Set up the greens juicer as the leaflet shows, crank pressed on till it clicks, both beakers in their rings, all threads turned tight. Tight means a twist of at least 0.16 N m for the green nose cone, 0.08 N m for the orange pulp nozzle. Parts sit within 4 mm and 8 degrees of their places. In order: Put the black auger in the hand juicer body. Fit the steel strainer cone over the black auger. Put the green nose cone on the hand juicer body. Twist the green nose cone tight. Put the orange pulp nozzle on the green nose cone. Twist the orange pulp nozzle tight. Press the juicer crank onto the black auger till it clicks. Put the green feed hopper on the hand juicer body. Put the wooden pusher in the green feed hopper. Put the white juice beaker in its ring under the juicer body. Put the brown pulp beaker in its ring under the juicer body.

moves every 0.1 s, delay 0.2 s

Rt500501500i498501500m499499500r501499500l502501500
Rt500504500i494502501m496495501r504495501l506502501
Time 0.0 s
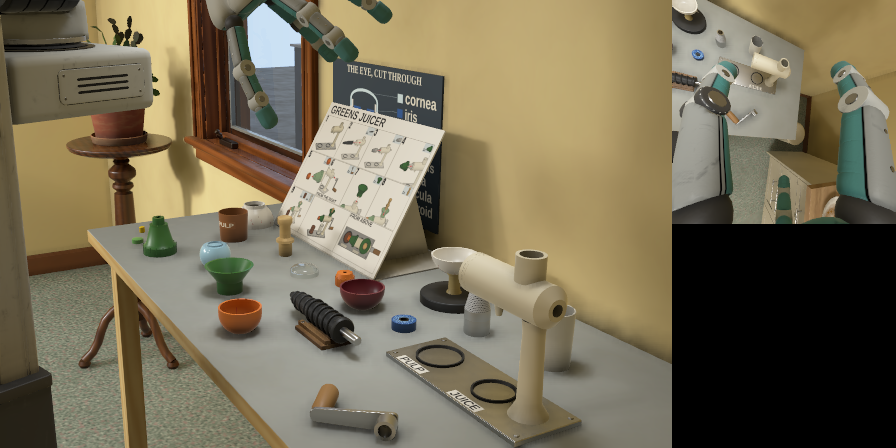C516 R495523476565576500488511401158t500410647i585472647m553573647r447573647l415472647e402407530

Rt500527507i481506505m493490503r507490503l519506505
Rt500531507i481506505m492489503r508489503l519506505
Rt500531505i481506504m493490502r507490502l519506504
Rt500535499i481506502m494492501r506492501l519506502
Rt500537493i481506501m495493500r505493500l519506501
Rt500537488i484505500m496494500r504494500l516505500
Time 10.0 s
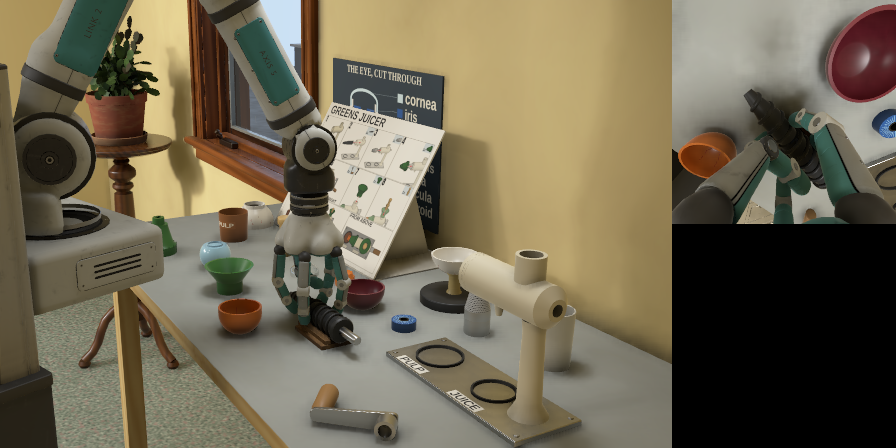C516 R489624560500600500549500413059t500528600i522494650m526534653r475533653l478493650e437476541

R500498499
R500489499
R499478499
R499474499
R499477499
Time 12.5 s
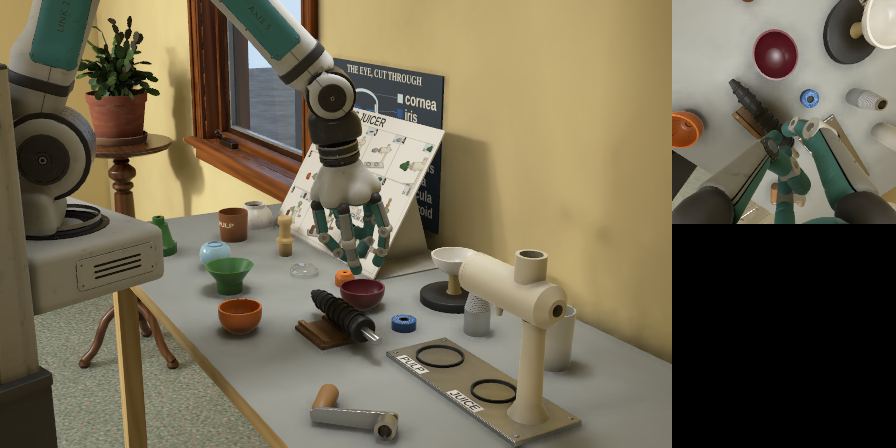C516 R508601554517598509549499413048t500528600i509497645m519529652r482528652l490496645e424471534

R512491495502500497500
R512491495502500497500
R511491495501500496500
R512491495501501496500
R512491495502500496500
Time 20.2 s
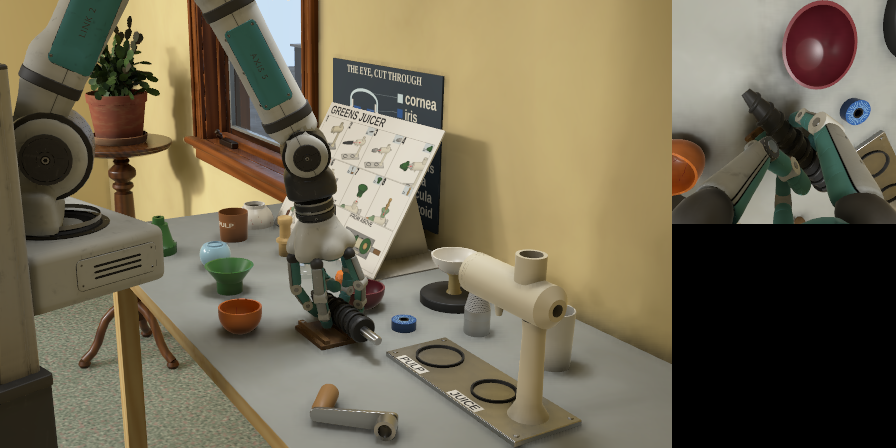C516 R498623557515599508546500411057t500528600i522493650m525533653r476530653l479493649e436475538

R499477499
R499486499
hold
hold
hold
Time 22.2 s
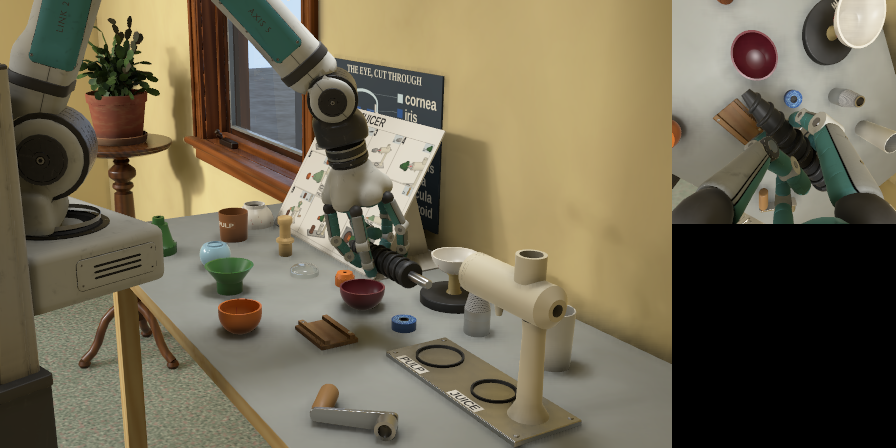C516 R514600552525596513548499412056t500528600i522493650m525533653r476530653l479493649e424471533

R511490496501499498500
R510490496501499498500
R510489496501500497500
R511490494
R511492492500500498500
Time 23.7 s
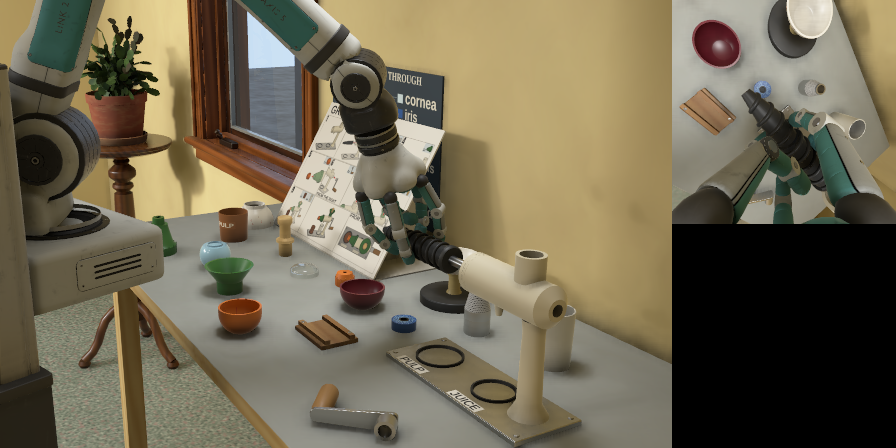C516 R527592544530594515549498413057t500528600i522493650m525533653r476530653l479493649e426472531

R511499477
R509499480
R509499483
R510499480
R513499475
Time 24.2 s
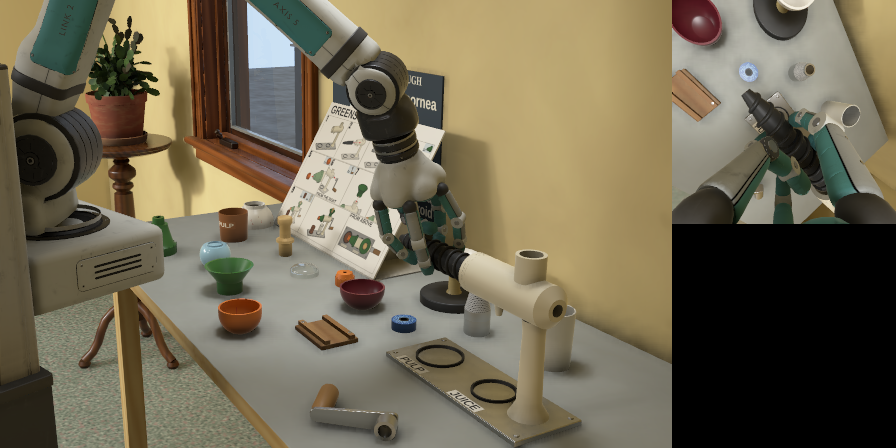C516 R533592533530594516549499413056t500528600i522493650m525533653r476530653l479493649e431473528

R512499475
R509499480
R505498489
hold
R499499500
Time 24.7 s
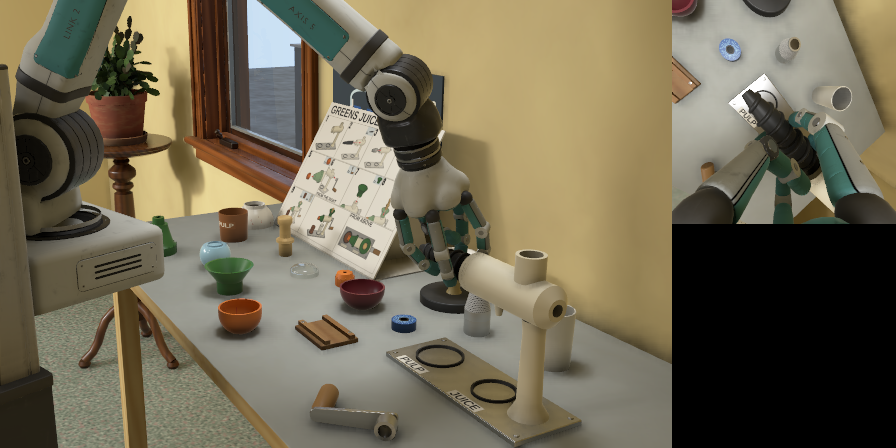C516 R539592522530594516549499413056t500528600i522493650m525533653r476530653l479493650e437476524

hold
hold
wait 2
R499499501
hold
hold
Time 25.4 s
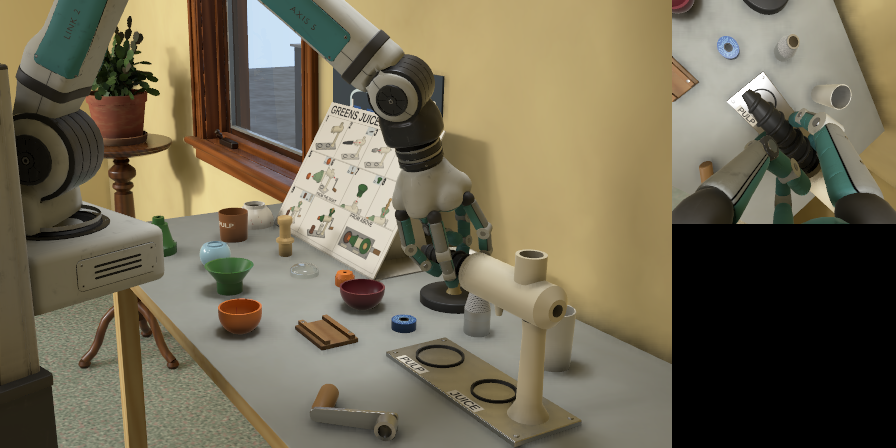C516 R539592521530594516549499413056t500528600i522493650m525533653r476530653l479493650e437476524

hold
Ri507498500m507510500r492511500l492497500
Ri508497499m504507498r496507498
Rm504507498r497507498l492497499
Ri507497499m504507498r496507498l492497499
Ri507497499m504506497r496507497l493498499
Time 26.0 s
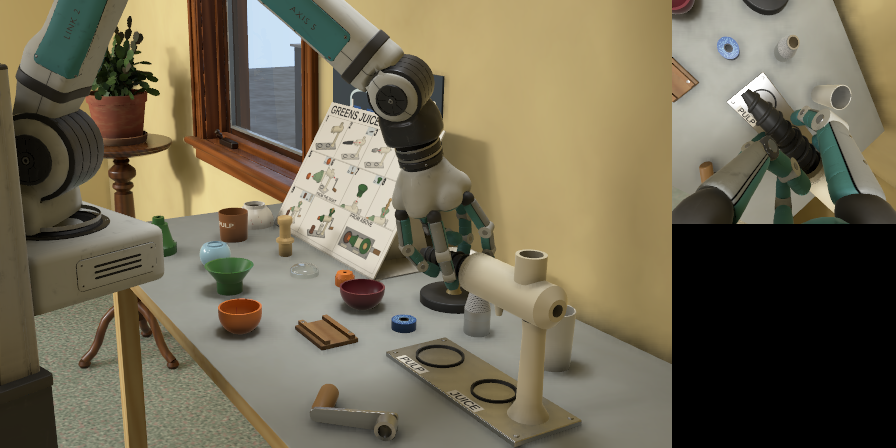C516 R539592522530594516549499413065t500528600i527492649m529538653r472536652l474491649e437476524

Ri506498499m504506497r496506497l494498499
Ri504499499r497505497l497499499
Ri502500499m500501497r499502498l498500499
Rl499500499
hold
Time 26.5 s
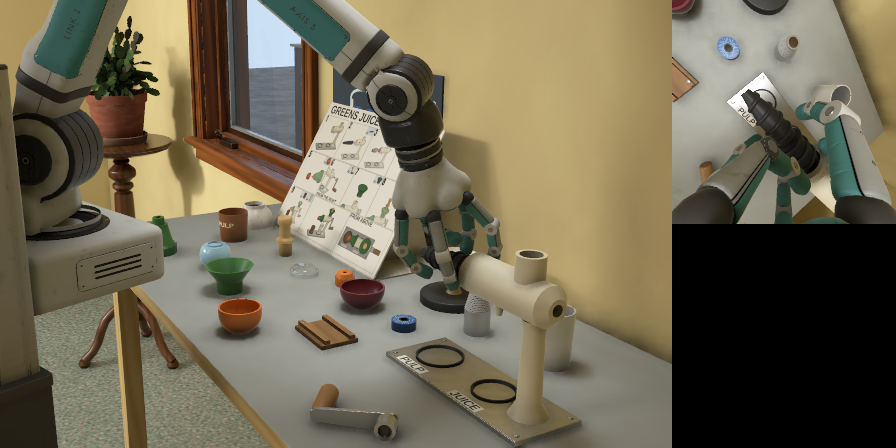C516 R539592522530594516549499413076t500528600i534489648m533545649r468543648l466489648e437476524

Rr500501499
hold
R498500502
R493502513
R487505525
R482508536
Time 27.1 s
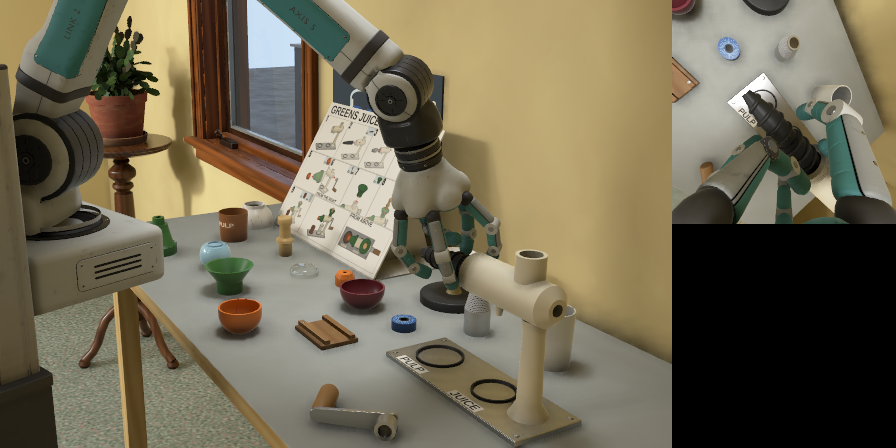C516 R539593523530594516549499413076t500528600i535489647m532544647r468545647l465489647e437476524

R480509542
R481511542
R483512537
R491516526
R500518513
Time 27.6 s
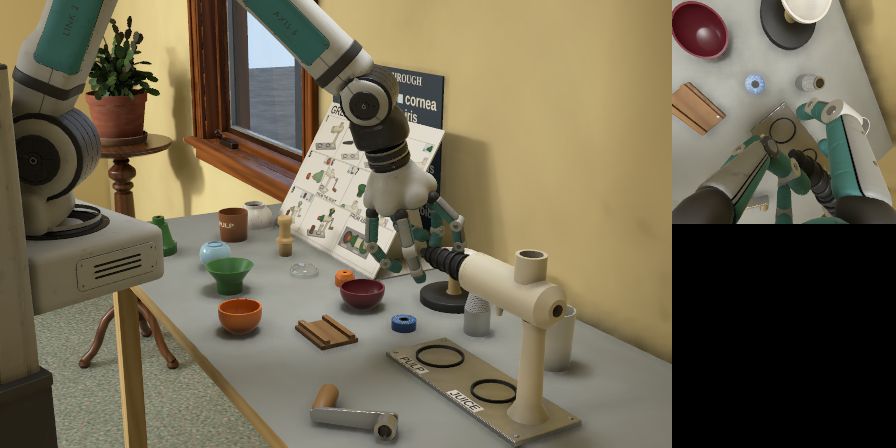C516 R529598543531594515549499413076t500528600i535489647m532544647r468545647l465489647e432474530

R507513497
R510505485
R512500476
R515498471
R516497469t500500502
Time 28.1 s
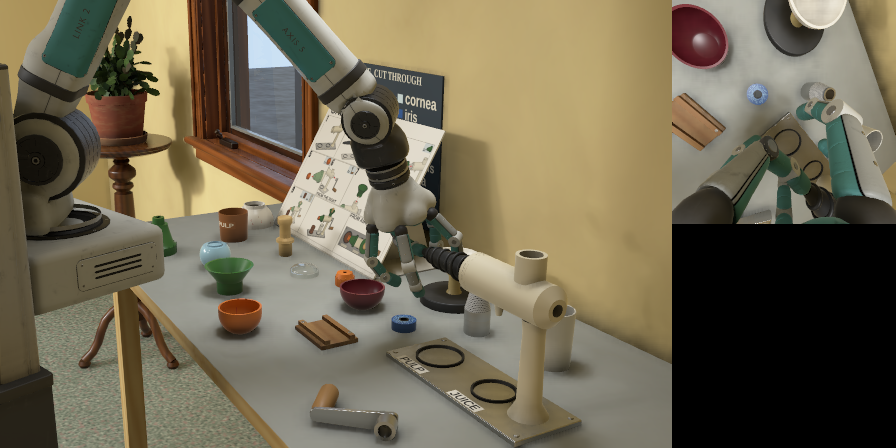C516 R531604544530594516549499413076t500528600i535489647m532544647r468545647l465489647e437476531

R516497470
R512498475t500499499
R509498480t500499497
R504499489t500499496
Rt500500498
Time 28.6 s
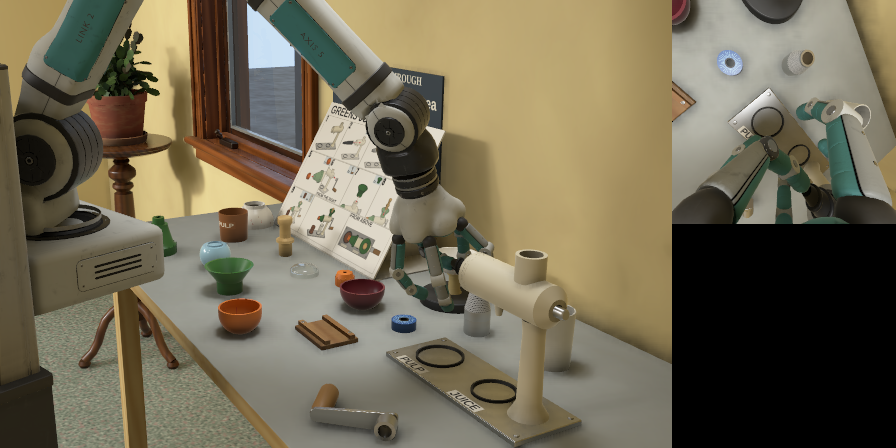C516 R539604529530594516549499413076t500528601i535489647m532544647r468545647l465489647e443478526

Rt500502499
Rt500503501
R499497500t500490521i495501500m489485501r511484501l505502500
R494488501t500444547i498500500m488484500r512483500l502501500
R488477503t500422544i500500499m491487500r510486500l500500499
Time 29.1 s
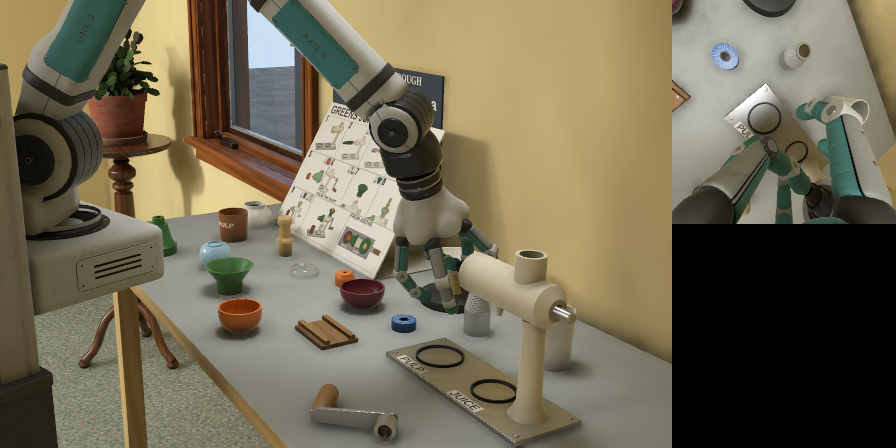C516 R540603528530594516549499413076t500528601i535489647m532544647r468545647l465489647e444479525

R484470505t500446525m496494499r504494499l498499500
R483470507t500479504
R487480512499499502500t500502499
R493492517498497503500
R499500521496496504500
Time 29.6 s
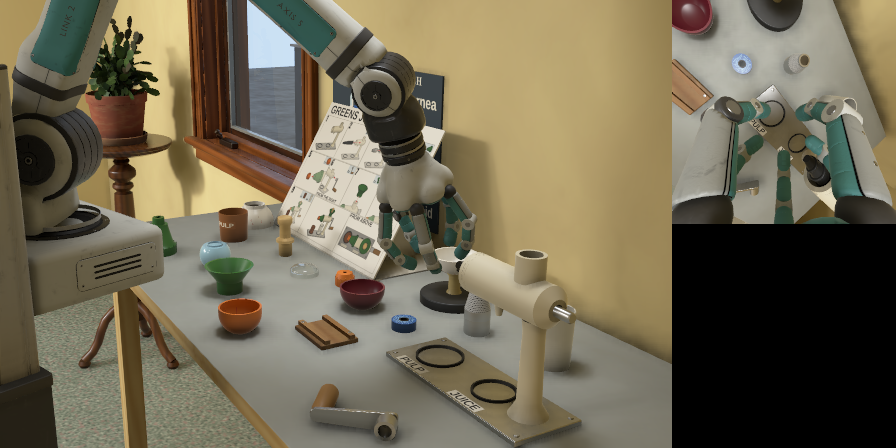C516 R534592529531594516549499413059t500461647i534489646m522530647r479529647l466489647e433474527

R503501523495496505500
R507501521496496505500
R512501517497495505500
R522503518496493507500
R532507521494491509500
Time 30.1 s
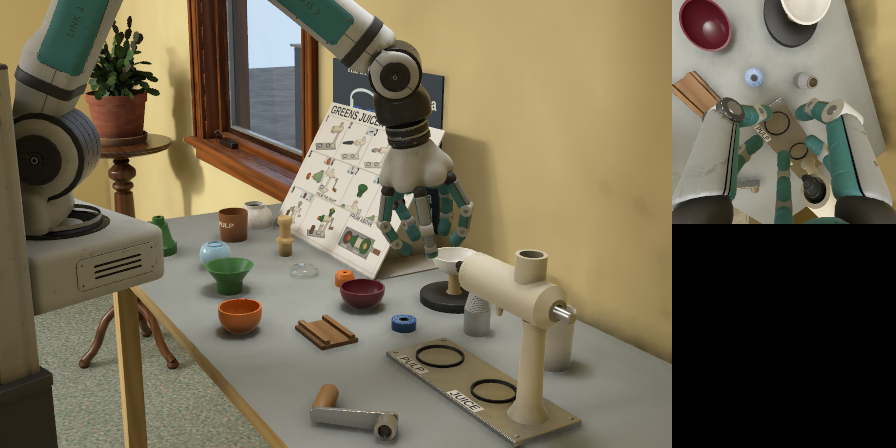C516 R535591541522597510555497417056t500464647i534489646m521529647r479529647l466489647e434474530

R537516521494490510500
R536522517494490510500
R528522511496492508500
R518516508497494505500
R508508503499497502500
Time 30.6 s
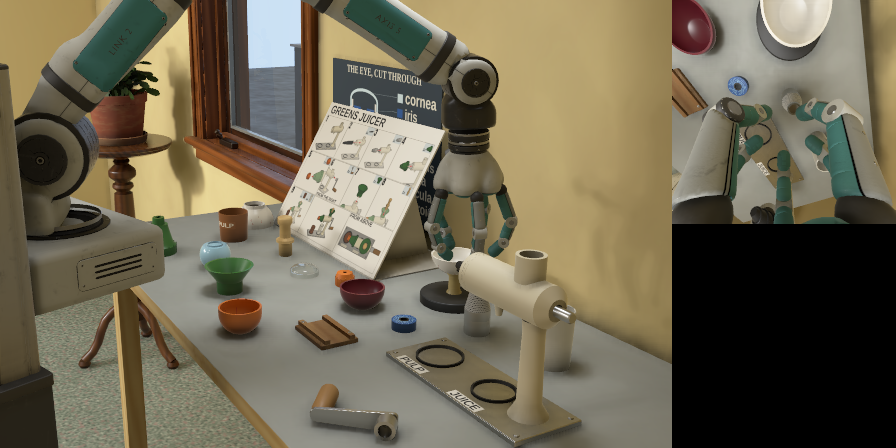C516 R551599551503600502569499427056t500464647i534489646m521529647r479529647l466489647e457488537

R501502501500499500500
hold
hold
R499509500t500502500i499500501m499498500r501499500l502501500
R499520500t500506500i496501501m497495500r503496500l505502500
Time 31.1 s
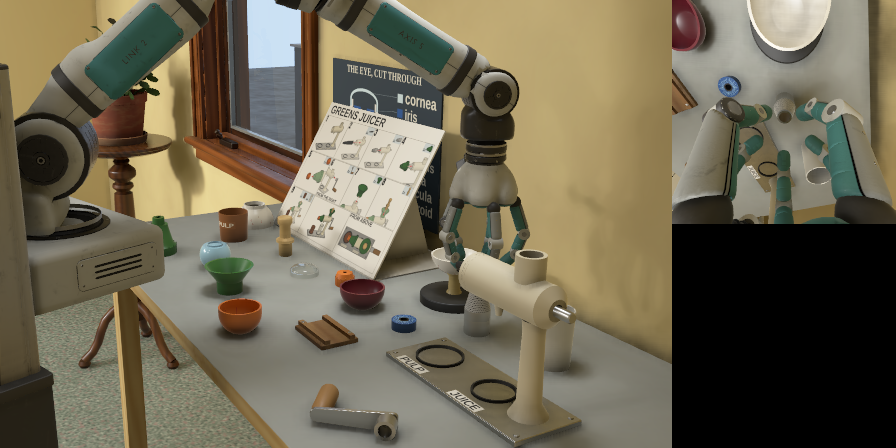C516 R555602553500600500572500430056t500464647i534489646m521529647r479529647l466489647e464495539

R499527500i496501500
R499527500t500505500i494502500m497496500r503496500l505502500
R499524499t500504499i493502498m496495498r504496498l506502498
R499519499t500511495i484505493m490487493r510487493l516505493
R499510499t500501499i498501499m498498499r501499499l502500499
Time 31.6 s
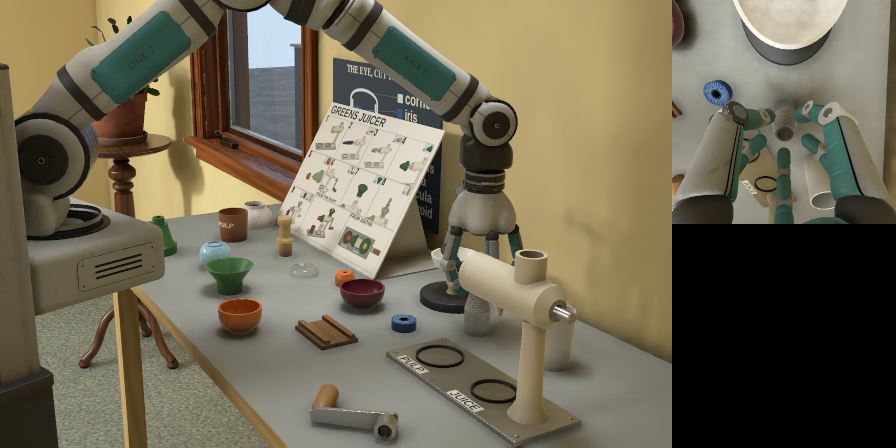C516 R555614553500600500572500430045t500470647i530490647m518525647r482525647l471491647e468498539

Rt500497501i503499502m502503502r498502502l497499502
Rt500494503i507498504l492497504
Rl495498502
Rt500500501i499500501m500499501r500500501l500500501
Rt500505500i495502500m497496500r502497500l505502500
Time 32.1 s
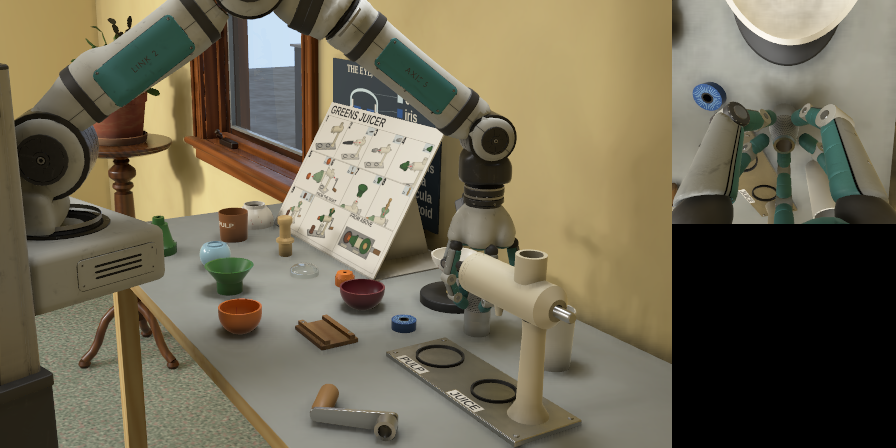C516 R555618553500600500572500430041t500471646i527491647m517523647r483523646l473491647e470501539

Rt500506500i494502500r503496500
Rt500506500i494502500m496495500r503496500l506502500
Rt500505500i494502500m497496500r503496500l506502500
Rt500506500i493502499m497495500r503496500l506502500
Rt500502499i497501498m498498499r501499499l503501499
Rt500505497i491503495m495493495r504494496l508502495
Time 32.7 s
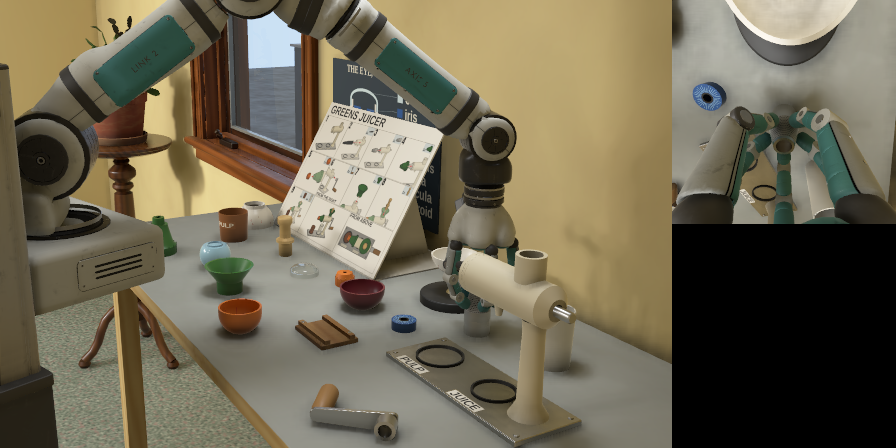C516 R555618553500600500572500430031t500477647i522493648m514519647r486519647l477493648e470501539

Rt500509495i486504492m491488492r508489493l514504492
Rt500512494i483505491m490485491r510486492l517505491
R499497500m490486491r509487492l517505491
R498486500
R498475500m490487492
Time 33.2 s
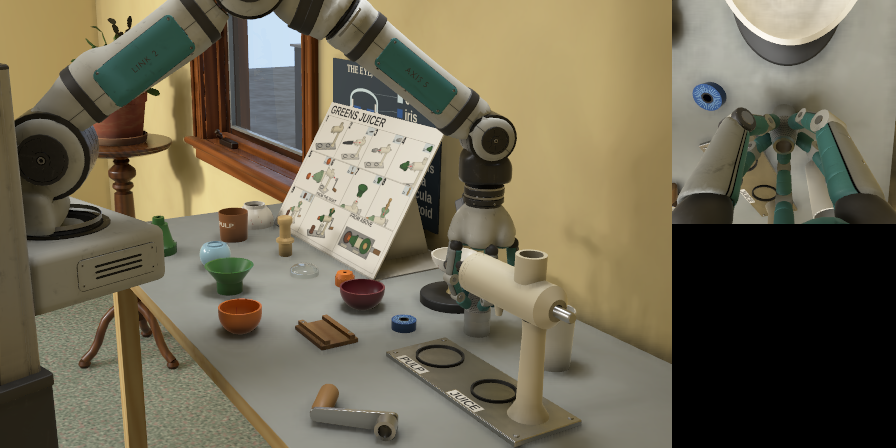C516 R555618553500600500572500430028t500478647i520494647m513518647r487518646l479493647e470501539

R498472500498500500500
R497476500497499500500
R495484500495497500500
R493490499494497501500
R493493500493497501500
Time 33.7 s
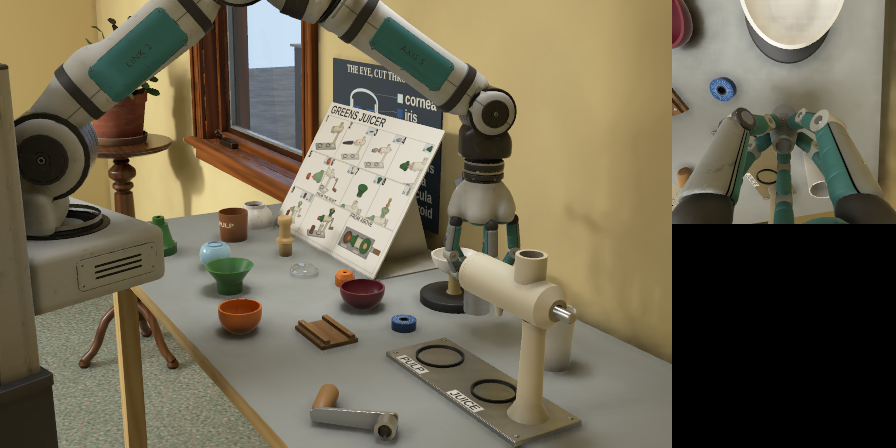C516 R554608553500600498572498431027t500478647i520493647m513517647r487518646l479493647e466496539

R494493499493497501500
R493493499493496501500
R493493499494496501500
R493493499494497501500
R493493499493497501500
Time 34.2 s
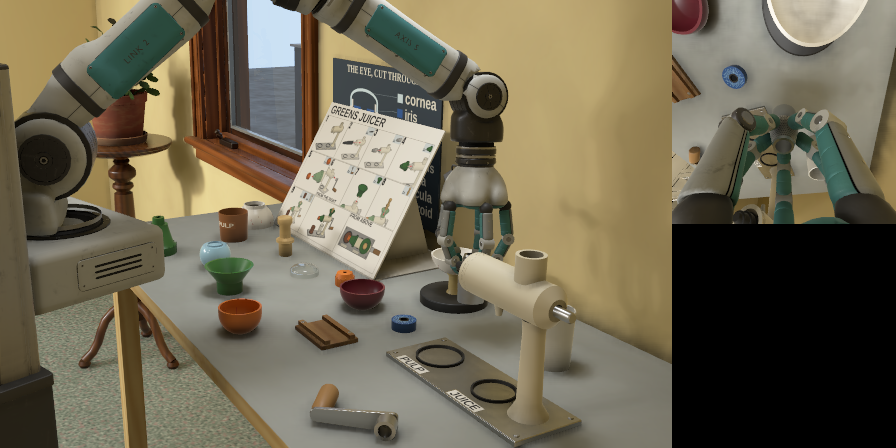C516 R552604552499599487576492435027t500478647i520493647m513517647r487518646l479493647e463494542

R493493500493497501500
R493493500493497501500
R493493499493496501500
R493493499493496501500
R493493499493497501500
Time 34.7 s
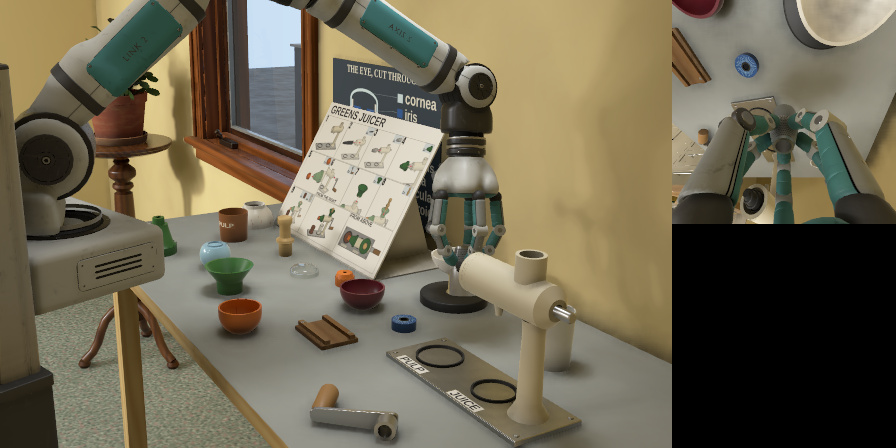C516 R548601551499596473580485442027t500478647i520493647m513517647r487518646l479493647e461493545

R493493499493497501500
R493493499494497501500m491487492r508488493l517504491
R493493499494497501500
R493493499493496501500
R493493499493496501500
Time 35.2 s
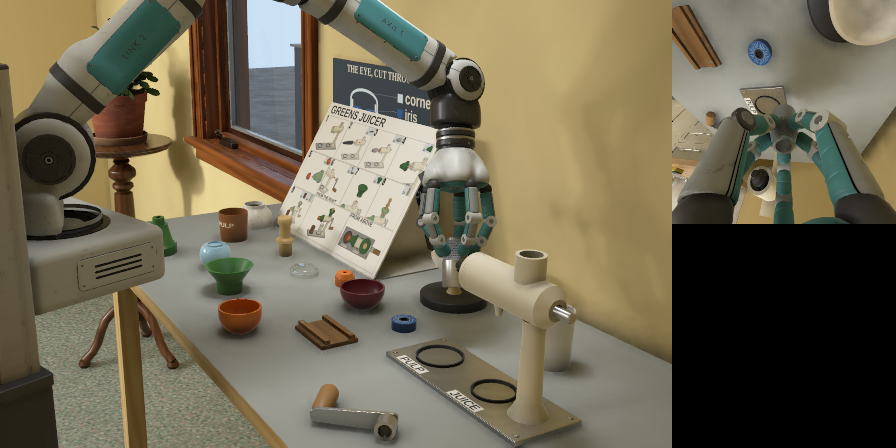C516 R545597551499592461584480450027t500478647i520493647m513517647r487518646l479493647e459492547

R493493499493497501500
R493494499493497501500
R493494500493497501500
R494494499494497501500
R496496499
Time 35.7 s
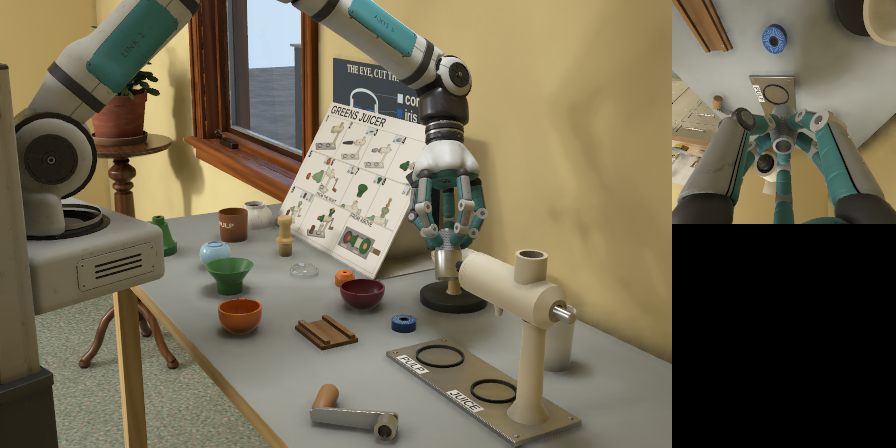C516 R541594550501587450588475459027t500478647i520493647m513517647r487518646l479493647e457491550

R498498499499499500500
hold
hold
hold
B500506500
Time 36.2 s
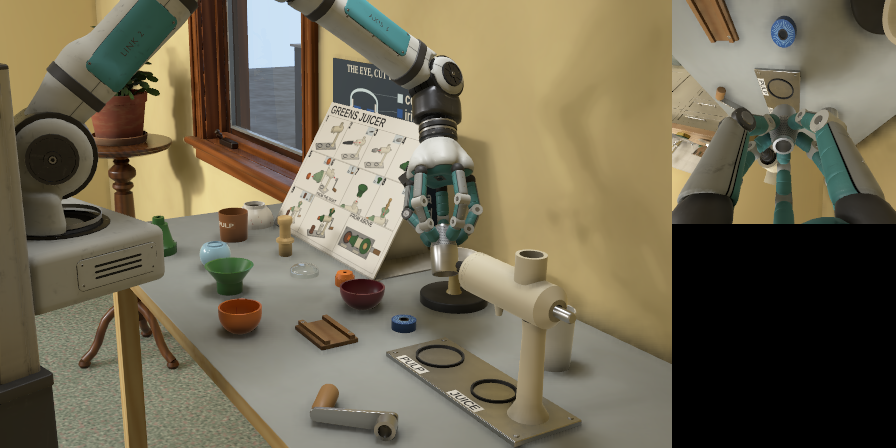C516 R540593549502584445589474463027t500478647i520493647m513517647r487518646l479493647e456490551

B500516500
B499527500
B499537500
B499547500
B499555499
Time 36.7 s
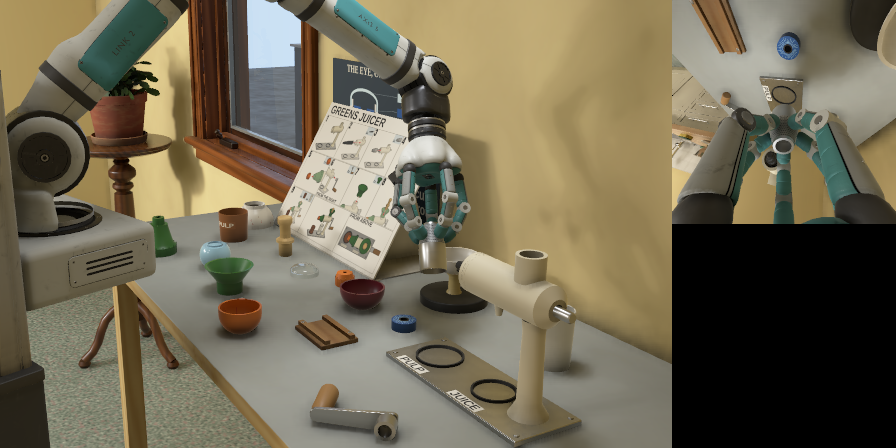C516 R534593555502584445589474463027t500478647i520493647m513517647r487518646l479493647e452490555

B499560499
R499499500 B498564500
B498566500
B498566499
B499564499
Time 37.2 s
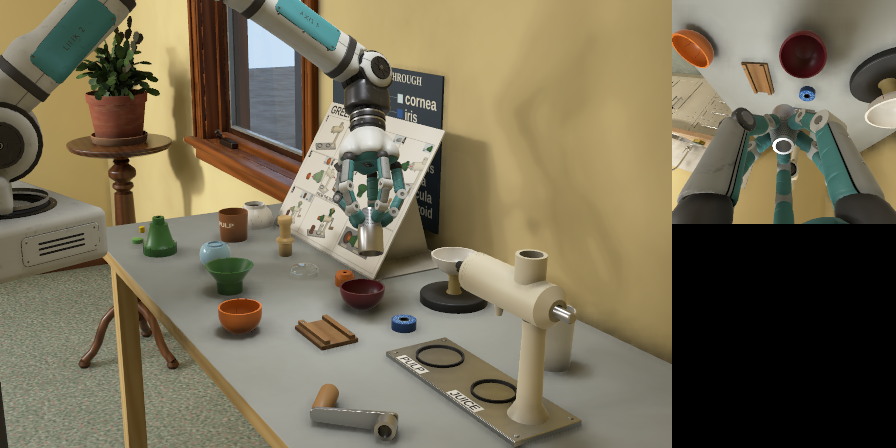C516 R510593576502584445589474463027t500478647i520493647m513517647r487518646l479493647e429490575

B499560500
B499555500
B499548500
B499539500
B499529500
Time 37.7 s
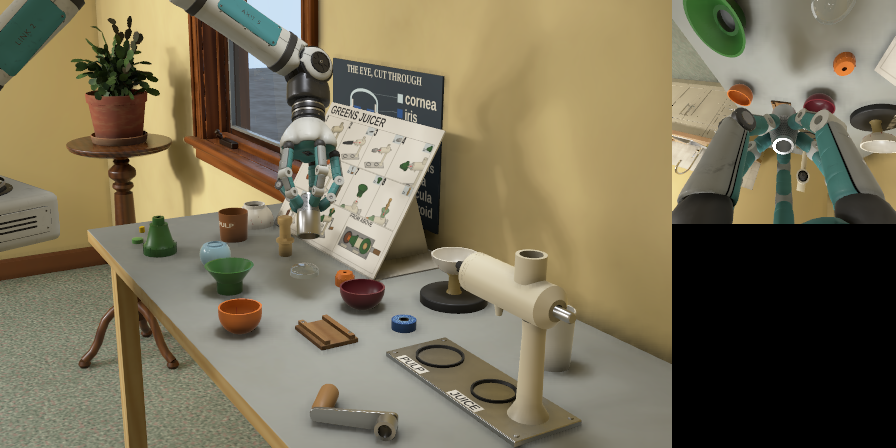C516 R486593597502583445589473463027t500478647i520493647m513517647r487518646l479493647e404490597

B499518500
hold
hold
hold
hold
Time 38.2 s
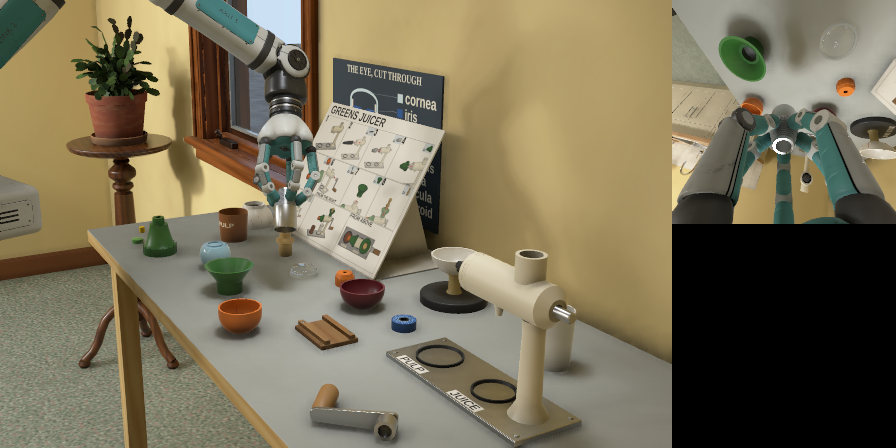C516 R477593605502583445589473463027t500478647i520493647m513517647r487518646l479493647e394490606

hold
R505499491496498500500
R513500482492496500500
R515501479491495501500
R514500480492495501500
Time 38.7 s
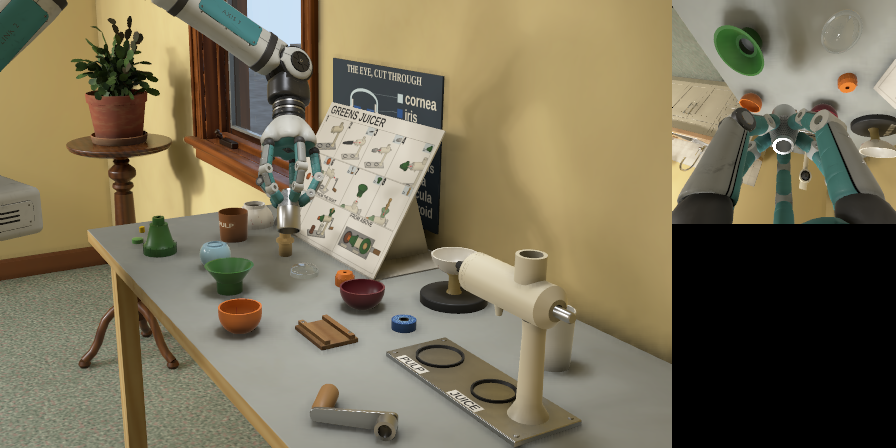C516 R480593602503581442590472465027t500478647i520493647m513517647r487518646l479493647e395491606

R512499482493496500500
R511499484493496499500
R509500486493496500500
R509500487494496500500
R511499485493496500500t500512493i485504492r508489493l518504490
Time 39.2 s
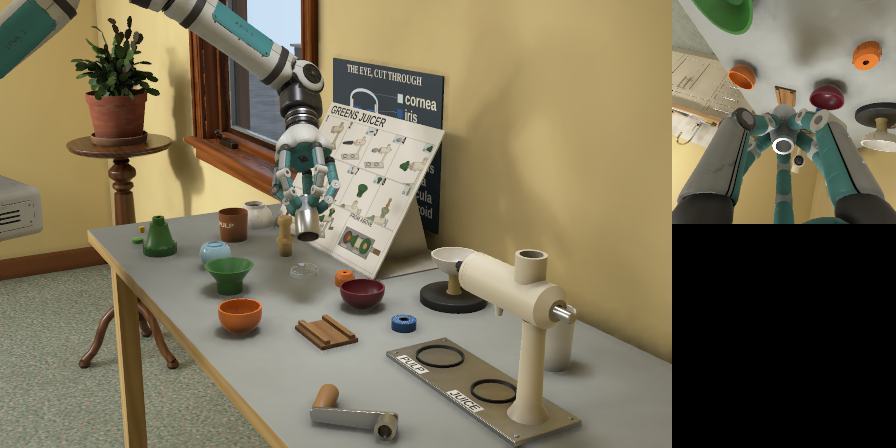C516 R487593592507572431592469477027t500478647i520493647m513517647r487518646l479493647e400495606

R512499482493496500500
R510500484493496500500
R508500487494497500500
R510500486494496500500
R512499483493495500500
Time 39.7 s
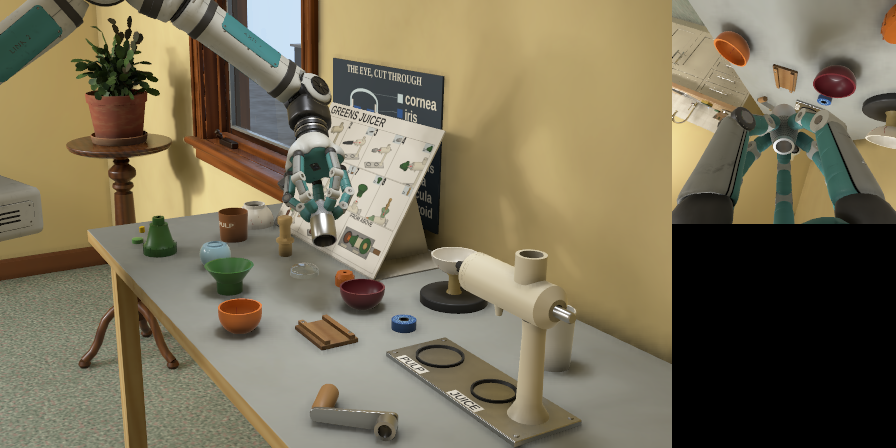C516 R494593584512563424594467488027t500479646i520493647m513517647r487518646l479493647e403499605

R511500483493496500500
R509500486493497500500
R509499486493496500500
R510500485493496500500
R511500484493496500500
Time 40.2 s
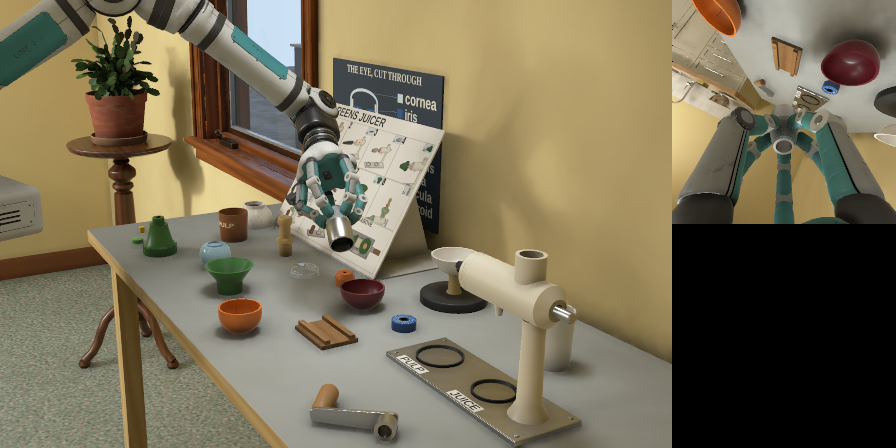C516 R500593576518553417594466498027t500479646i520493647m513517647r487518646l479493647e407503604

R511499484493496500500
R509499485494496500500
R508499486494496500500
R510500485493496500500
R512500483493496500500
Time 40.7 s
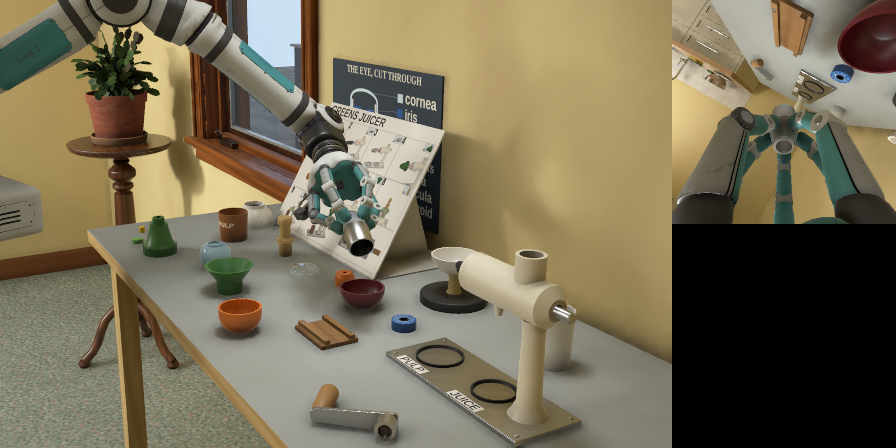C516 R507593567524543413594467509027t500479646i520493647m513517647r487518646l479493647e411507602

R510500484493496500500
R508500487494497500500
R509499486494496500500
R511499483493496500500
R511500483493496500500
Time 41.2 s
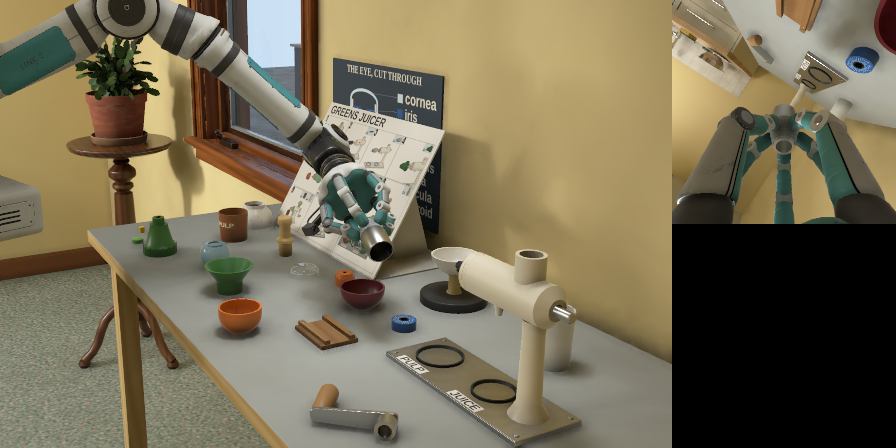C516 R513593559529532410593469520027t500479646i520493647m513517647r487518646l479493647e414511600

R510500486493496500500
R509500486494496500500
R509499485494496500500
R510499484493496500500
R510500483492496500500
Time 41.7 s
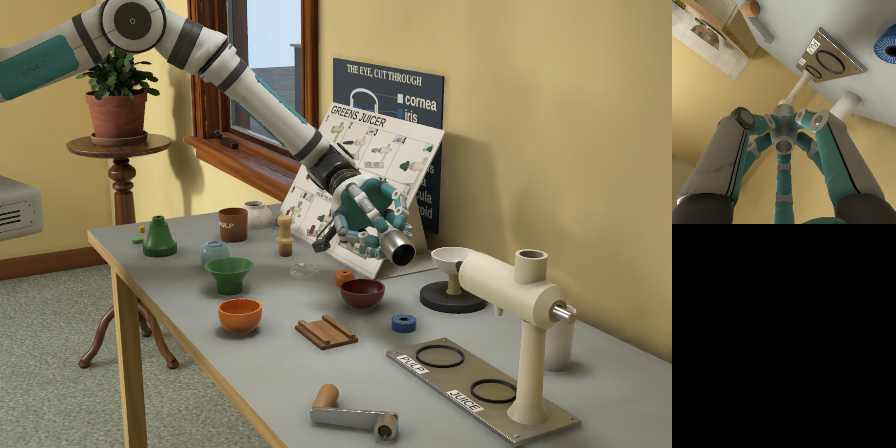C516 R520593551536521409591473530027t500479646i520493647m513517647r487518646l479493647e418516596

R510499485493496500500
R509499487494497500500
R509499485494496500500
R510500483493495500500
R510499483493496500500
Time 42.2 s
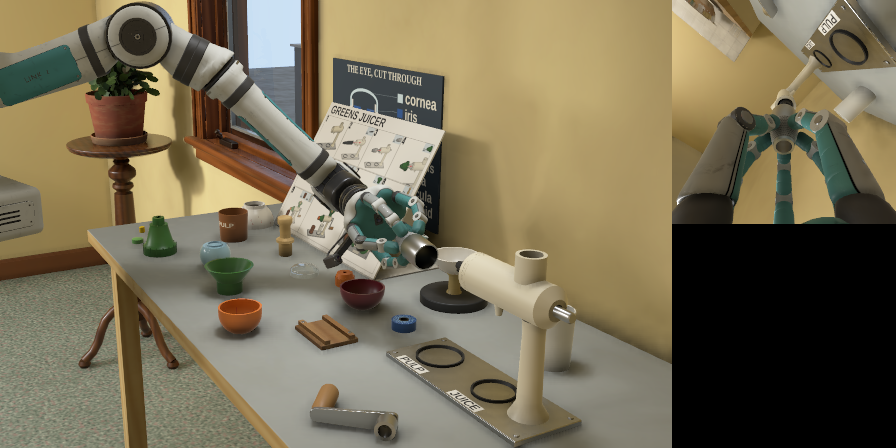C516 R526593544541511410589477538027t500479646i520493647m513517647r487518646l479493647e421522592

R509499484494497500500t500511495i485505492r507488493
R511499481496498500500
R513499476497498500500
R512499476
R509499480
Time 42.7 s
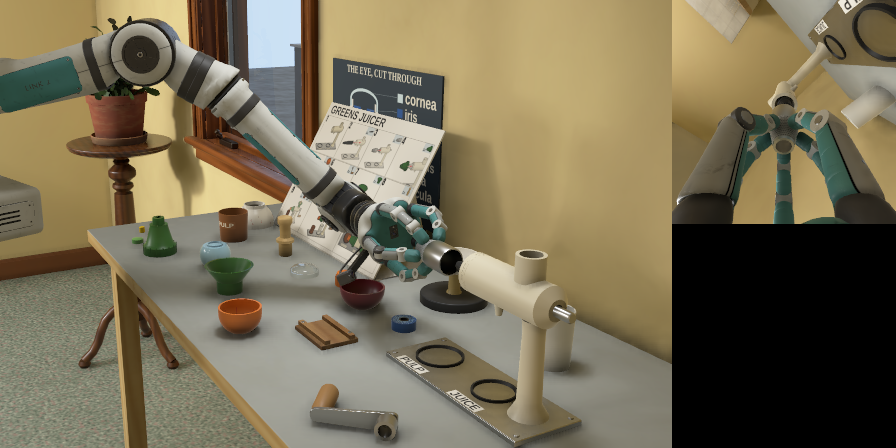C516 R533594533547501412587482546027t500478646i520494647m513517647r487518646l479493647e424528587

R505498489
hold
hold
R498498500
hold
hold
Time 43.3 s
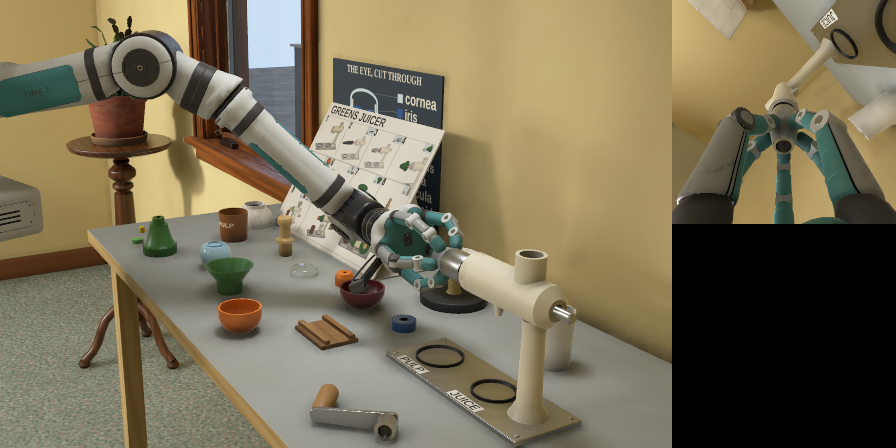C516 R537594526548500412586483547027t500478646i520494647m513517647r487518646l479493647e425533583

R499498499l517505490
hold
R498498499
hold
hold
hold
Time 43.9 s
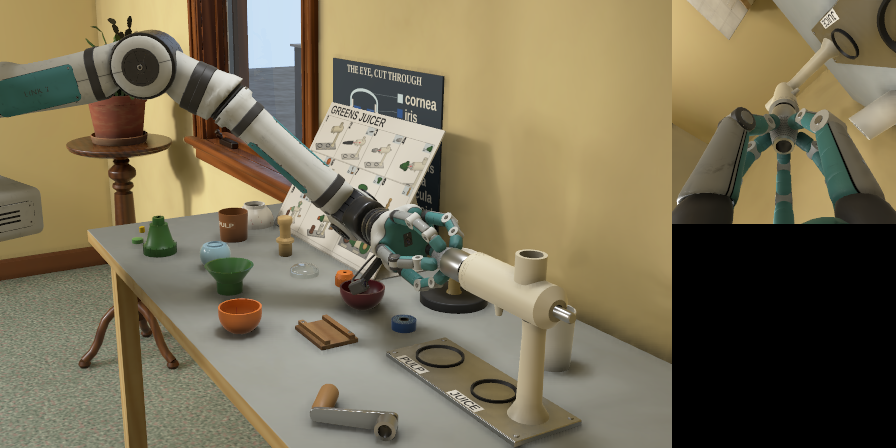C516 R537594526548500412586483547027t500478646i520494647m513517647r487518646l479493646e425533582

R502498495
R505498490
R507498485
R509498483
R508499481
R507498483500499500500
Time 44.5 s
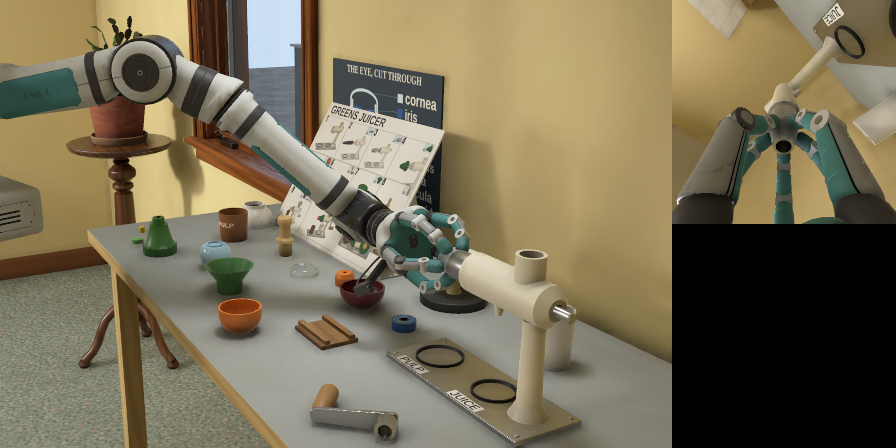C516 R540593522548500412586483547027t500478646i520494647m513517647r487518646l479493646e426535581

R504498490
R500498496
hold
hold
Rt500506497i492502496m495494496r504494497l509502496
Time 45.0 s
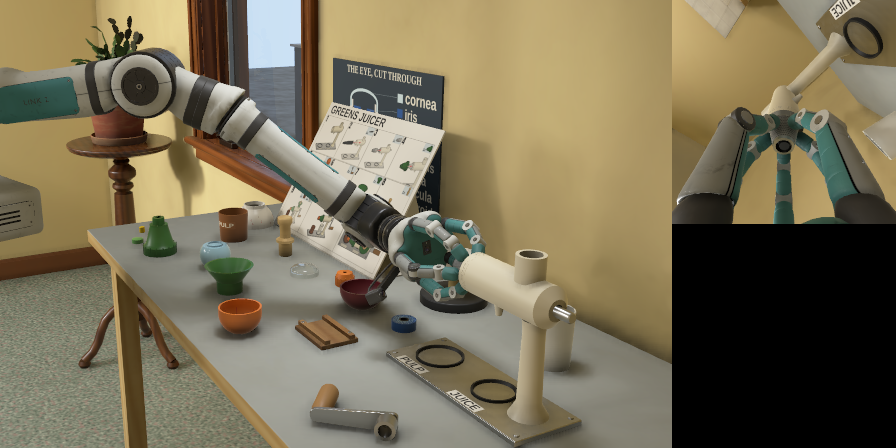C516 R543593515549500413586483548027t500478646i520494647m513517647r487518646l479493646e426539577

Rt500500501i499500500m500499500r500499500l501500500
Rt500499500i501500500m500501500r500501500l499500500
Rr500501500
Rt500499499i501500499m500501499r499501499l499500499
Rm501501499
Rt500495500i505498500m503504500r497504500l496498500
Rt500491500i509497500m505507500r495506501l493498500
Rt500494500i509497500r496505501l494498500
Ri504499500m502503500r498503500
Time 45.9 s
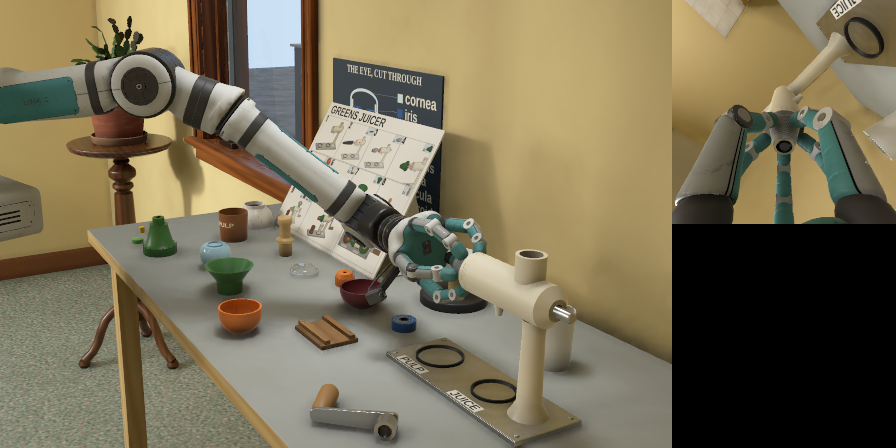C516 R543593515549500413586483548036t500474647i524492647m515521646r485521646l475492646e426539577

hold
Ri499500500
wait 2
R492499513t500496500i503499500m502503500r498503500l496499500
R485498526t500493500i507498500m504506500r496506500l493498500
R478497538500497504500t500490500i510497500m506509500r494509500l490497500
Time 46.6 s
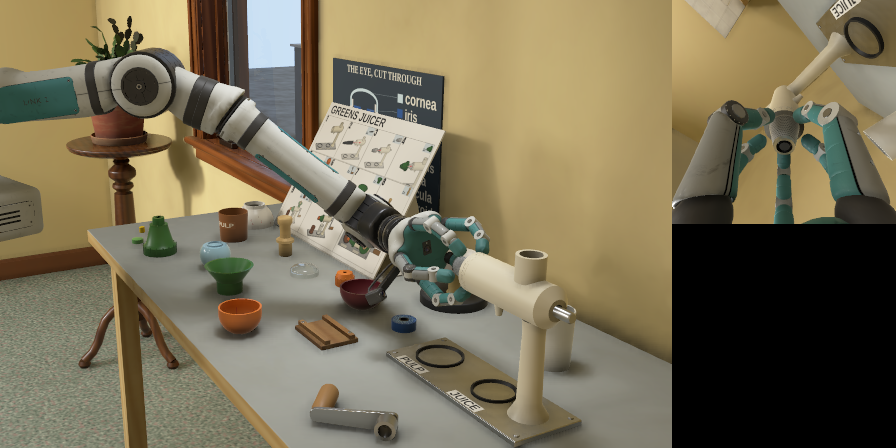C516 R543593515549500413586483548046t500469647i530490647m518525646r482525646l470490646e426539577

R474497544500494509500t500489500i511496500m507510500r493510500l489496500
R471496546500492512500t500489500i511496500m507510500r493510500l489496500
R470496546501490514500t500489500i511496500m507510500r493510500l489496500
R469495545501489515500t500491500i510497500m506508500r494508500l490497500
R468494545501488515500t500494500
